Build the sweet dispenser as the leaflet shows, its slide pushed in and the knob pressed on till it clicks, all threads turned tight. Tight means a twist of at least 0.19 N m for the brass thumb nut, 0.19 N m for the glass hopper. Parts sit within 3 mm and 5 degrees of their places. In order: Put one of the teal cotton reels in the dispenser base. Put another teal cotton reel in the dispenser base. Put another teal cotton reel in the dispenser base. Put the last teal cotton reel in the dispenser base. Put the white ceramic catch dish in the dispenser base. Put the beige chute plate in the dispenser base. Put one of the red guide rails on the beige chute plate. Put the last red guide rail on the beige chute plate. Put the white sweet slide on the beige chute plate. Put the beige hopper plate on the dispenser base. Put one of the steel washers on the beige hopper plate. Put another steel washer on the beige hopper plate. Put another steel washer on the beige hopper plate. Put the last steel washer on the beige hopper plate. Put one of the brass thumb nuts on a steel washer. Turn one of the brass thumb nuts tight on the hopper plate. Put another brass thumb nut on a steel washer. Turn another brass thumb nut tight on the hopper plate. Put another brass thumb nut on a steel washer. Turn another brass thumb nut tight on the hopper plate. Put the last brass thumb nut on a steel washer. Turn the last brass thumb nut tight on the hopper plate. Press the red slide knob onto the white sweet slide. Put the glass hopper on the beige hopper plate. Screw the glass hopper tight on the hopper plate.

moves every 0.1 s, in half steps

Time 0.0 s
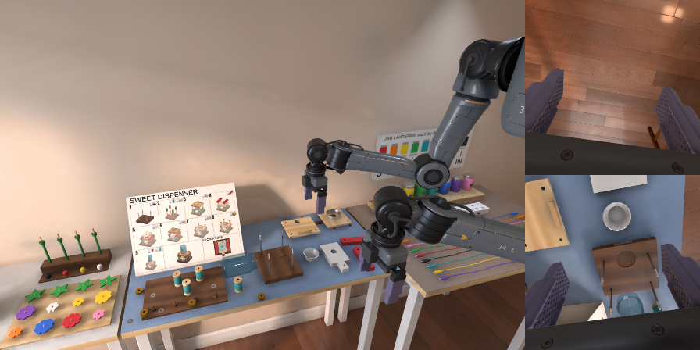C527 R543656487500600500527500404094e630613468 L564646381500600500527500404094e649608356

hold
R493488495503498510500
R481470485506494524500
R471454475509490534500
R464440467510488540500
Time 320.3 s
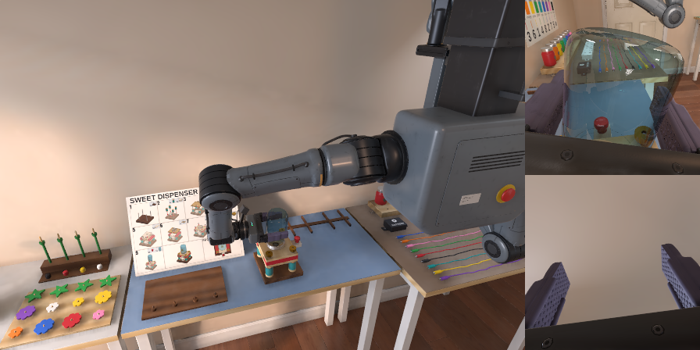C527 R647597558473469591413549491094e685663435 L515665471598500518518524405082e470593409

L499504498
L499510498502500499500
L500510496500500500500
L500504496497500499500
L498502501493500499500
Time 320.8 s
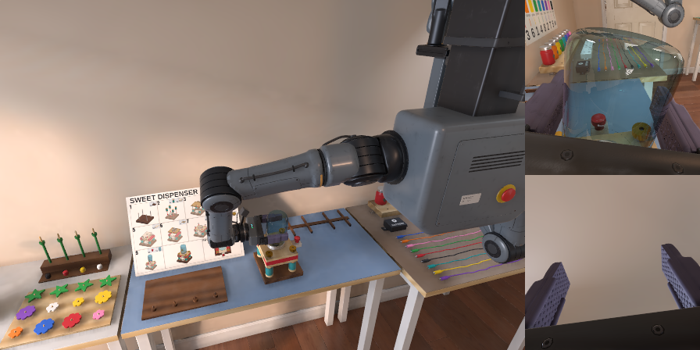C527 R647597558473469591413549491094e685663435 L515667470598499518518523404082e471595409

L498506505487500498500
L498504508485500497500
L498502510483500498500
L498502510483500498500
L498502510485500497500
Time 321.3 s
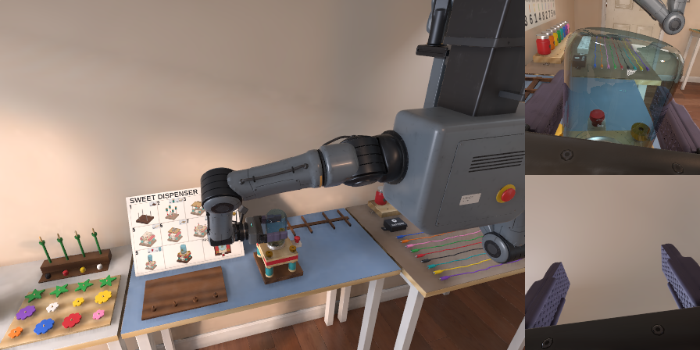C527 R647597558473469591413549491094e685663435 L514668473598500518518508402082e471596411

L498502510485500497500
L498502510487500498500
hold
hold
hold
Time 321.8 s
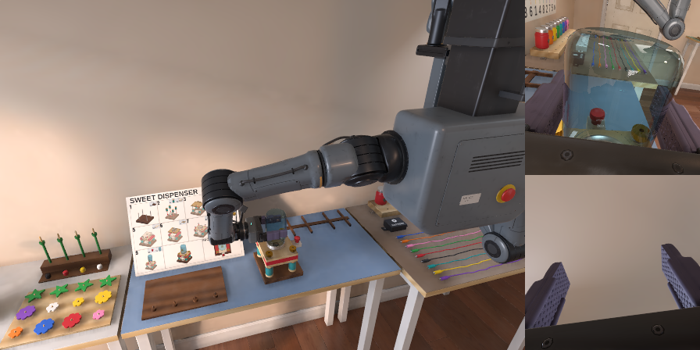C527 R647597558473469591413549491094e685663435 L514669474598499518518501402082e471597411

L498506501
L498512501500500500512
L500508500
hold
hold
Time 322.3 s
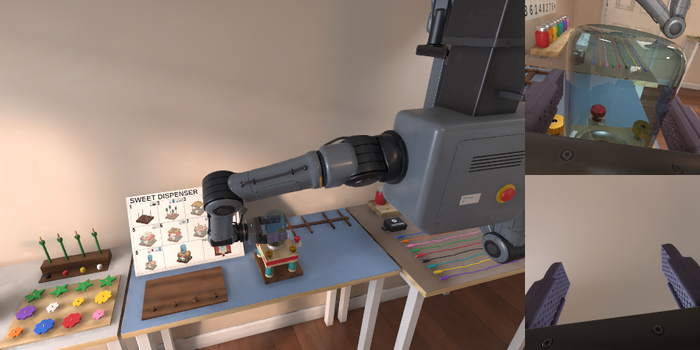C527 R647597558473470591413549491094e685663435 L514670474598499518518501402094e472599412

hold
hold
L501494502498500505500
L501490502498500513500
L497488504497500515500
L497490499497500515500
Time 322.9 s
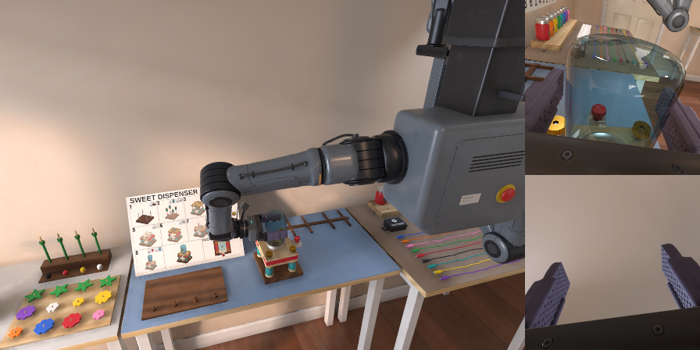C527 R647597558473469591413549491094e685663435 L514669475598507518518500402094e470592413

L499490498497500515500
L499488498497500515500
L498488501497500515500
L498490501496500518500
L498494501494498528500
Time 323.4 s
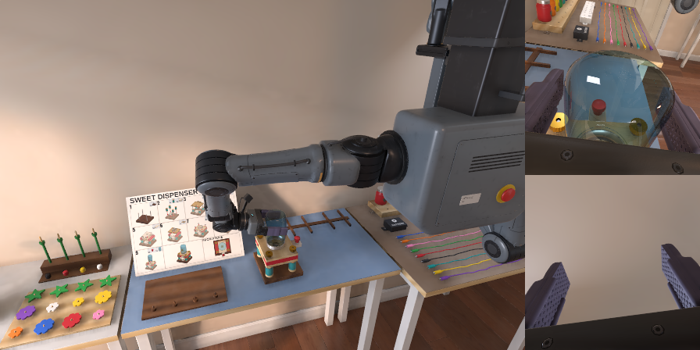C527 R647597558473469591413549491094e685663435 L514666474596522519519500402094e469583409

L498496501493498538500
L497498499491500543500
L496498497489500544500e507502453
L492502498485496558500
L486512496480494578500e505494470
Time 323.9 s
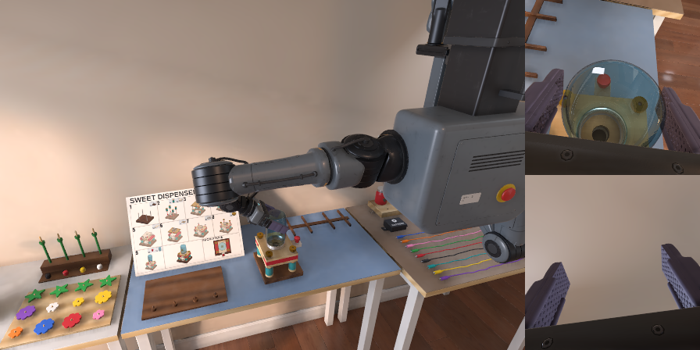C527 R647597558473469591413549491094e685663435 L513666474577562517522500402094e471584396

L480512497478492591500
L478510496476490595500
L479504500477478576500
L486500503484456547500
L492500502489430522500
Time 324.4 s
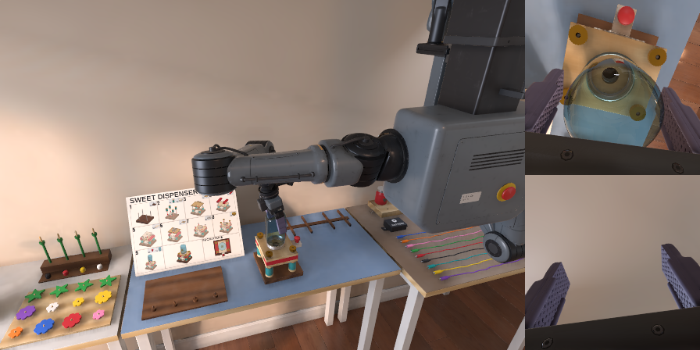C527 R647597558473469591413549491094e685662435 L508667474515599507542500409094e470579404

L497500499493410508500
L498500501497402504500
L498500501498398501500
L498502501497398499500
L498500501496396500500
